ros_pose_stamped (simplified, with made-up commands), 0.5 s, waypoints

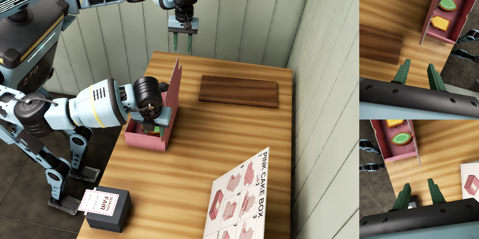R 653 -163 245, -4 17 -98, 99 12 -2, 40. L 603 265 241, 0 -17 -99, -97 -23 4, 40. Base. Camera 955 -788 1118, -21 61 -77, 95 32 -1
right_pose: {position: {x: 0.6534, y: -0.1628, z: 0.2450}, orientation: {x: -0.660, y: -0.746, z: -0.051, w: 0.075}}
right_gripper: {position: 0.0400}
left_pose: {position: {x: 0.6030, y: 0.2650, z: 0.2408}, orientation: {x: 0.782, y: -0.617, z: 0.051, w: 0.068}}
left_gripper: {position: 0.0404}
base: {forward: 0.0000, left: 0.0000, turn_left: 0.000}

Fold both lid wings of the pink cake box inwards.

right_pose: {position: {x: 0.6556, y: -0.1172, z: 0.2437}, orientation: {x: -0.658, y: -0.748, z: -0.054, w: 0.075}}
left_pose: {position: {x: 0.6172, y: 0.2152, z: 0.2422}, orientation: {x: 0.751, y: -0.654, z: 0.056, w: 0.066}}
base: {forward: 0.0000, left: -0.0001, turn_left: 0.000}
